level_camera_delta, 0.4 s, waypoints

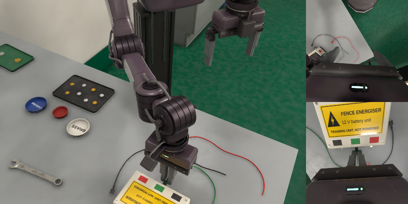R 35 620 372, -4 100 -7, -86 0 50, 8. L 193 414 597, 0 100 0, 94 0 35, 110. Camera 1476, 0 70 72, 100 0 0

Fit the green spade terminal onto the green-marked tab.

R492500486499501500492 L500500500
